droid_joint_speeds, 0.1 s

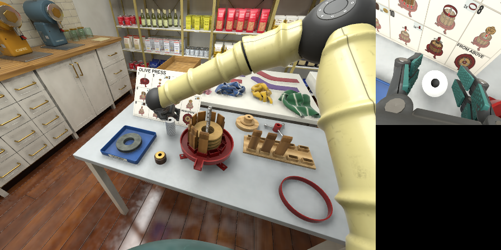R joints 122 0 59 102 -107 -60 -74, 746 224 881, 64 3 -77, 5 -100 0, 69. Torso joints 494. Head 11 40. Camera 134 15 1352, 75 14 -64, 19 -98 0

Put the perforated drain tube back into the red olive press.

[0.01, 0.01, 0.01, 0.01, 0.00, 0.00, 0.00, 0.38, 0.000, 0.00, 0.00]
